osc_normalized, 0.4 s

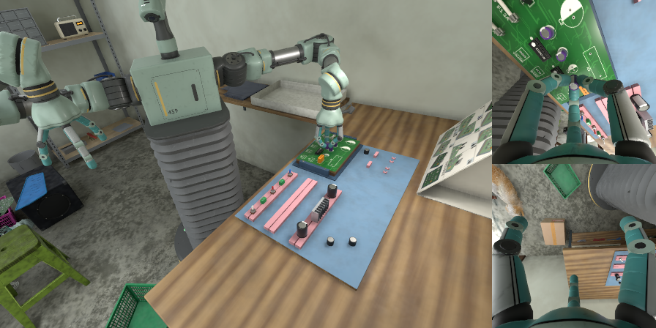R 354 -281 318, 0 0 -100, 0 100 0, 142, tips 0 -82 147, 71 41 147, -71 41 147. L 300 482 96, 0 0 -100, 84 54 0, 10, tips 0 14 146, 12 -7 146, -10 -6 146. Base. Camera 996 19 624, -79 16 -59, 28 95 -12

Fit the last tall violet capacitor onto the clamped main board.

[0.003, 0.000, -0.001, 0.000, 0.000, 0.000, -1.00, 0.000, 0.000, 0.000, 0.000, 0.000, 0.000, 0.000, 0.000, 0.000, -0.004, 0.005, -0.094, 0.000, 0.000, 0.000, 1.00, 0.000, 0.000, 0.000, 0.000, 0.000, 0.000, 0.000, 0.000, 0.000, 0.000, 0.000, 0.000]
